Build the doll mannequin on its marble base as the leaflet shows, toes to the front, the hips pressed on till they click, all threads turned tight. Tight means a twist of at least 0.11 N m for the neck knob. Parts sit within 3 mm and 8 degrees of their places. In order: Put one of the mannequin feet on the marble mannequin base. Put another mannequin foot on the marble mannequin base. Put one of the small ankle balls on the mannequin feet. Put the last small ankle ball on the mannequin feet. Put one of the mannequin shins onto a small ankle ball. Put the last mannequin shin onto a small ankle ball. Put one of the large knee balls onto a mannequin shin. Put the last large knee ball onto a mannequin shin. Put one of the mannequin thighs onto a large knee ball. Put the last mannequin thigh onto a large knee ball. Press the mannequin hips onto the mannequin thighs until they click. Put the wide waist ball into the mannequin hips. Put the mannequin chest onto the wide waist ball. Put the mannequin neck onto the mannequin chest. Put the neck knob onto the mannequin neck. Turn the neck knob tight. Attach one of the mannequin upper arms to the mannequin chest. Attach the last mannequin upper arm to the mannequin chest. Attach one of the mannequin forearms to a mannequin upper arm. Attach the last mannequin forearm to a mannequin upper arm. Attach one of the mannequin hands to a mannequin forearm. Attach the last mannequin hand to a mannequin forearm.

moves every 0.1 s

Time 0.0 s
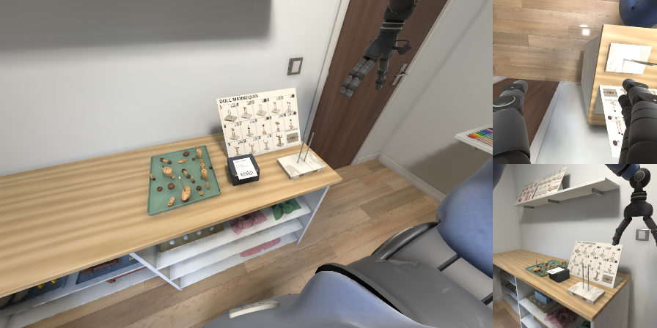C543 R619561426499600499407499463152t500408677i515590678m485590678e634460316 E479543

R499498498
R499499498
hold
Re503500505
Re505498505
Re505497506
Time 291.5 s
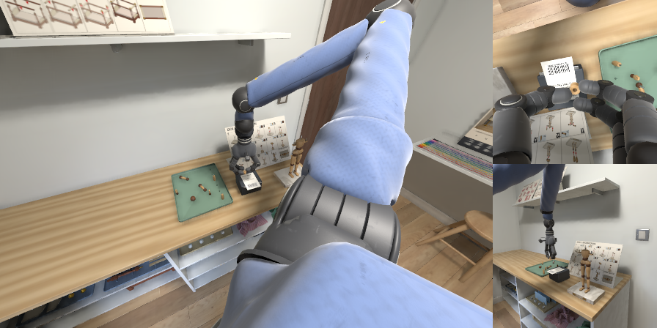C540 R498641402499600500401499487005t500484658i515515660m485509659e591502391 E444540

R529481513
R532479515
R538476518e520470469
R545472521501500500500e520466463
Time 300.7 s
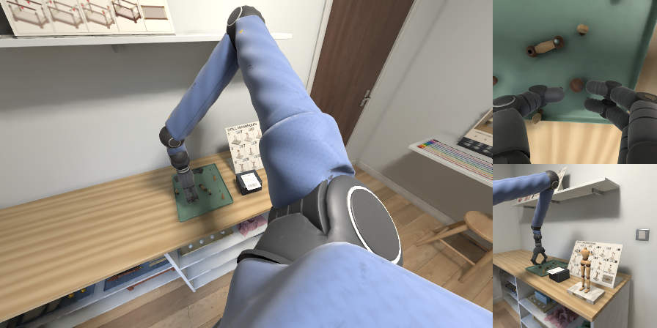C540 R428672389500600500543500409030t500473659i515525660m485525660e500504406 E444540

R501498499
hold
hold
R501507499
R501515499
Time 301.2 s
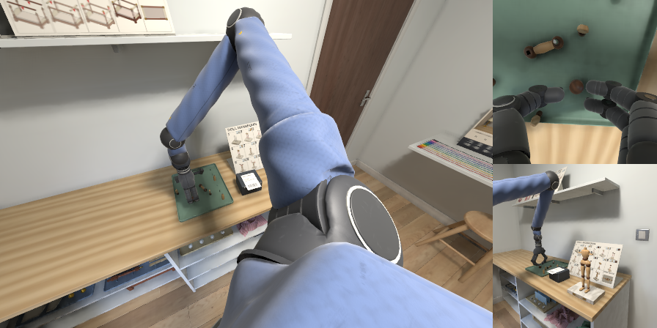C540 R429674389500600500543500409030t500473659i515525660m485525660e499505406 E444540

R501517499
R501514499
R501507498
R500501498
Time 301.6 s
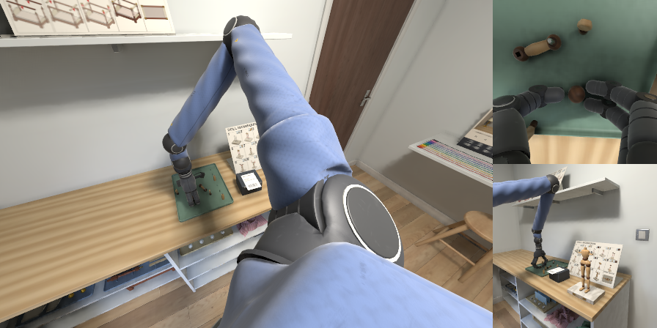C540 R429680389500600500543500409030t500473659i515525660m485525660e497509407 E444540

hold
Rt500505500i500496500m500495500
Ri500495500
Rt500505500m500495500
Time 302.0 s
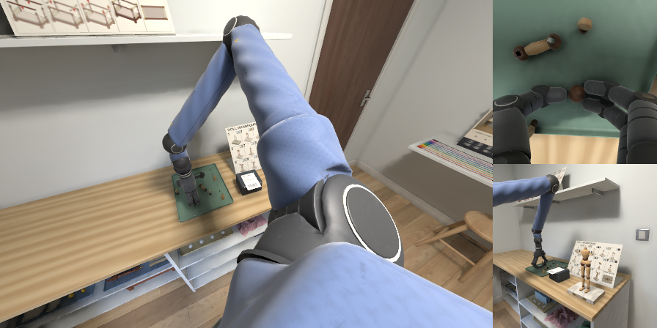C540 R429680389500600500543500409022t500477659i515522660m485521660e497510407 E444540

Rt500503500i500495500m500495500
Rt500503500i500495500m500495500
Rt500503500i500495500m500495500
Rt500498499i500495500m500500499
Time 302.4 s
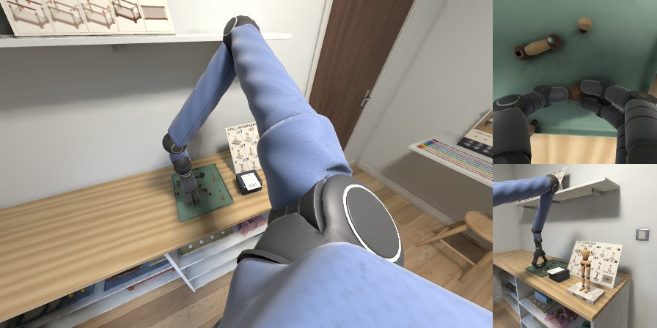C540 R429680389500600500543500409016t500479659i515517660m485518661e497509407 E444540

Rt500500499i500500499m500498499
Rt500503498i500499499m500497498
hold
hold
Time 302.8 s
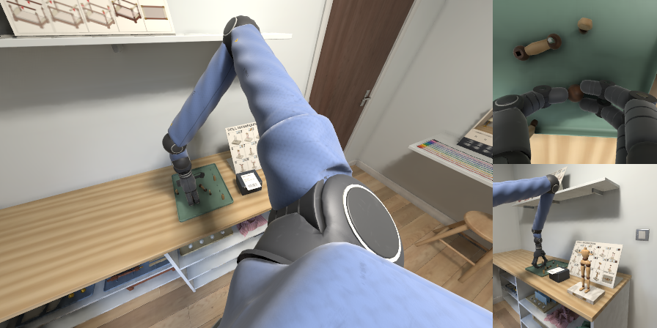C540 R429680389500600500543500409016t500479658i515517660m485518660e497510407 E444540

Rt500504499i500498499m500496498
hold
Ri500497499
hold
Rm500495498
hold
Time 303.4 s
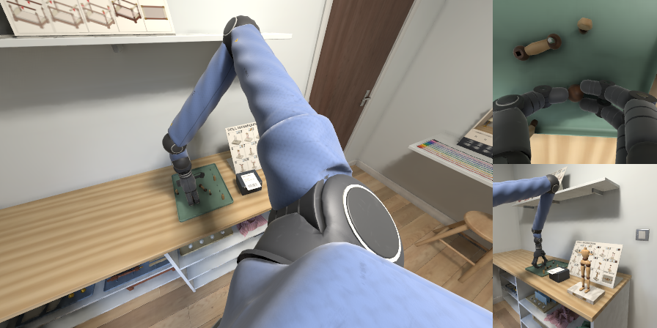C540 R429680389500600500543500409016t500479658i515517660m485518660e497509407 E444540

R500499498
hold
hold
R506491500500499500500t500504498i500496498
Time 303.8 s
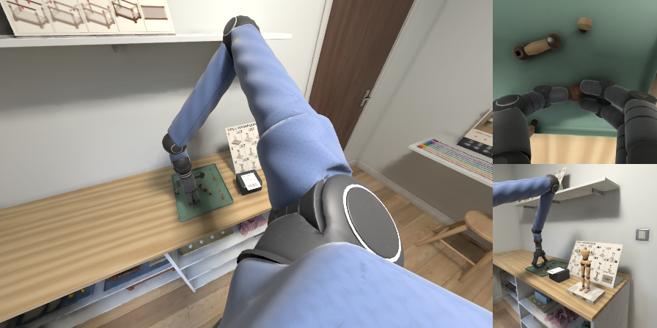C540 R429680389500600500543500409016t500479658i515517660m485518660e497510407 E444540

R514482503500498500500
R528474507500494500500
R540469510500490500500m500494497e551484501
R546468512500488500500e560486500
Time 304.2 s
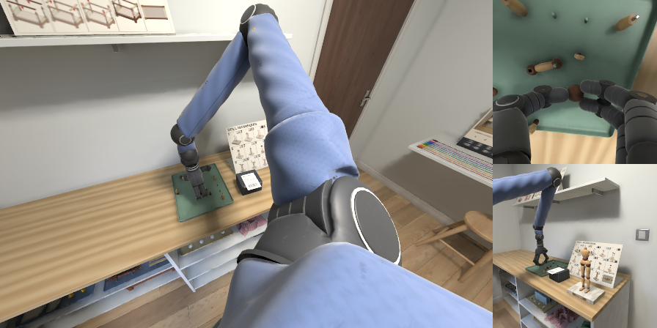C540 R440670392500600500551500414016t500479658i515517660m485518661e513502407 E444540

R547471513500487499500
R545474513500486499500
R542476512500486499500
R540478511501487498500
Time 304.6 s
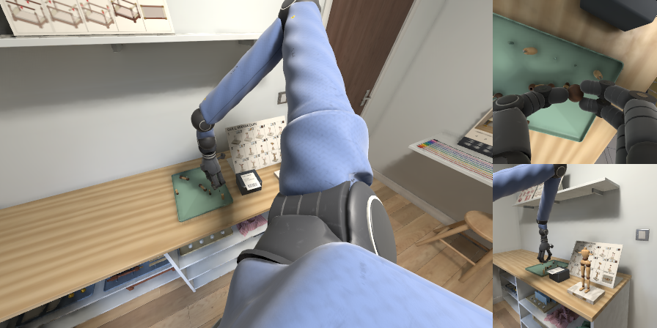C540 R459658398499600500567501426015t500479658i515517660m485518661e540497405 E444540

R537479510501487498500
R535480509500487499500
R534481509500487499500
R535481509500486499500e531485484
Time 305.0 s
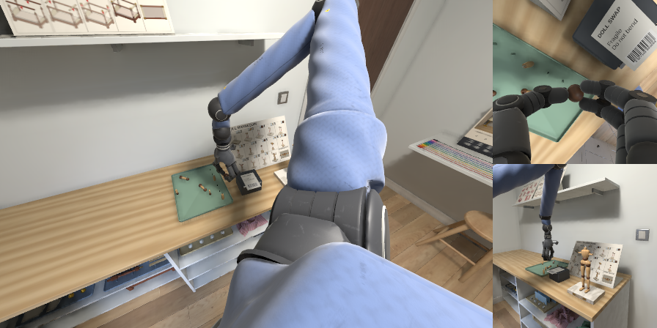C540 R475650403499600500581501441015t500479658i515517660m485518661e561494400 E444540

R534481509500486499500
R533480509501487498500
R534481509501487498500
R534480510500486499500
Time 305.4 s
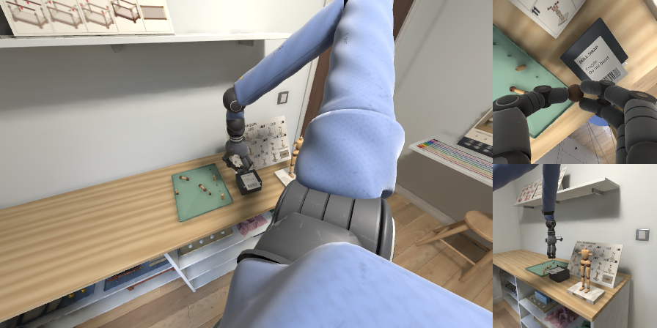C540 R490642407499600500591501460015t500479658i515517660m485518661e574487391 E444540

R536480510500485499500
R539478510500483499500e522478473
R542476511500482499500e520474470
R546474512500481499500
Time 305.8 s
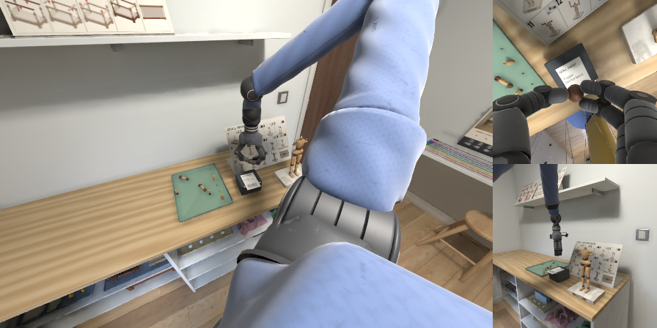C540 R506633412499600500599501484015t500479658i515517660m485518661e586477378 E444540

R549472514500480499500
R551471515500480499500
R552471514500480499500
R551472514500481499500
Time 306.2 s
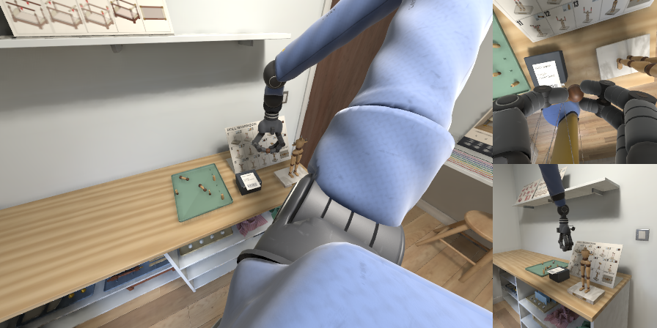C540 R529621419499600499599501515015t500479658i515517660m485518661e595465361 E444540

R551472514500482499500
R551472514500484499500
R551472514500485499500
R551474514500487499500e516499481
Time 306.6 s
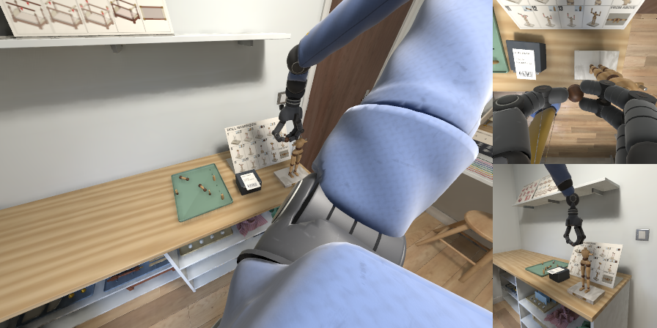C540 R551609426499600499592501540015t500479658i515517660m485518661e598456347 E444540

R549478513500489499500e526510486
R539486510500492499500t500503500e516508494
R526494506500496499500
R512498503
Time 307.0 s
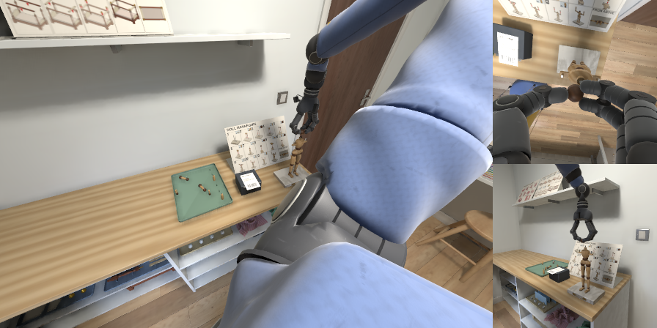C540 R568603431499600499586501551016t500479659i515517660m485517660e605458341 E444540

hold
hold
hold
R500503503500500499500
